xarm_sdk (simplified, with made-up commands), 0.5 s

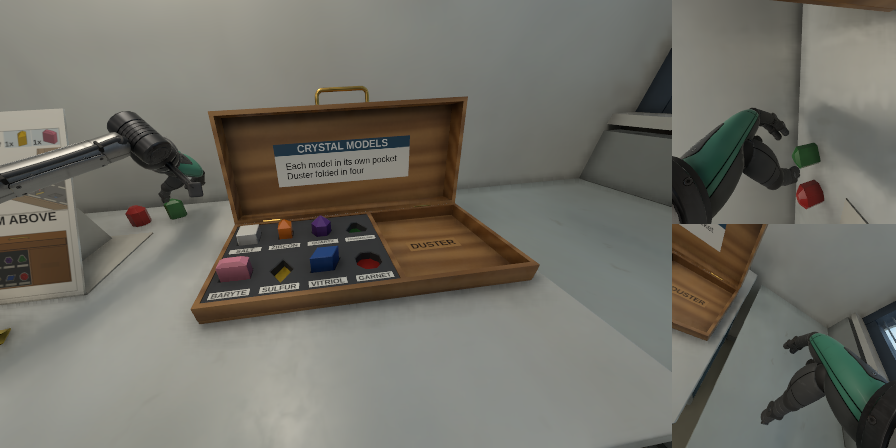R 520 -418 189, 1 0 -100, 100 1 1, 96, tips 15 -12 123, 23 106 124, 6 106 125, -10 40 66, -21 39 60. L 771 456 70, 17 69 -70, -97 25 1, 52, tips 15 -13 124, 23 -80 125, 6 -81 125, -10 -40 65, -22 -39 59. Base. Head 6 5. Camera 292 10 268, 86 10 -51, 9 -99 -5
right.set_servo_cartesian([520.3, -417.9, 188.9, 179.5, 0.1, 90.4])
right.set_gripper_position(850)
right.move_thumb(15.1, -12.3, 123.0)
right.move_index(23.3, 105.5, 124.3)
right.move_middle(6.1, 106.3, 125.3)
right.move_ring(-10.1, 40.1, 66.4)
right.move_little(-21.2, 39.0, 59.9)
left.set_servo_cartesian([770.6, 455.8, 70.2, 179.5, 45.5, -104.7])
left.set_gripper_position(462)
left.move_thumb(15.3, -13.4, 123.9)
left.move_index(23.4, -80.1, 125.1)
left.move_middle(6.0, -81.1, 124.9)
left.move_ring(-10.0, -39.7, 65.5)
left.move_little(-21.6, -39.4, 59.3)
base.move(0.0, 0.0, 0.0)
head.move(6.0, 4.9)

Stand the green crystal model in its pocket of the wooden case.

right.set_servo_cartesian([520.3, -417.9, 188.8, 179.5, 0.1, 90.4])
right.move_thumb(14.9, -12.0, 123.1)
right.move_index(22.6, 105.6, 124.3)
right.move_middle(5.4, 106.3, 125.3)
right.move_ring(-10.2, 40.3, 66.3)
right.move_little(-20.9, 39.1, 59.9)
left.set_servo_cartesian([770.2, 468.2, 55.0, 178.9, 45.1, -110.0])
left.set_gripper_position(463)
left.move_thumb(15.3, -13.2, 123.9)
left.move_index(23.4, -80.2, 125.1)
left.move_ring(-10.0, -39.8, 65.1)
left.move_little(-21.4, -39.5, 59.3)
base.move(-0.1, 0.1, 0.0)
